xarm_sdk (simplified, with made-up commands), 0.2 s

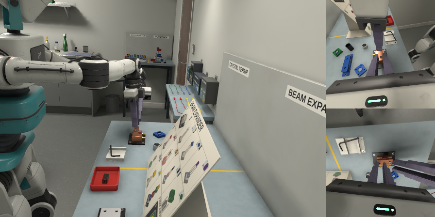R 519 -15 87, 9 -1 -100, 37 93 2, 16. L 530 42 91, -13 -75 -65, -99 16 0, 16. Base. Camera 390 -1026 497, 23 92 -31, 97 -22 6
right.set_servo_cartesian([519.3, -14.9, 87.2, 178.6, 5.1, 158.0])
right.set_gripper_position(105)
left.set_servo_cartesian([529.6, 41.5, 90.8, 180.0, -49.6, -99.4])
left.set_gripper_position(105)
base.move(0.0, 0.0, 0.0)

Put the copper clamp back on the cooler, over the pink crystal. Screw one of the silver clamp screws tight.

right.set_servo_cartesian([519.0, -17.1, 87.3, 180.4, 2.8, 184.7])
left.set_servo_cartesian([529.6, 41.7, 91.0, 179.9, -49.7, -99.4])
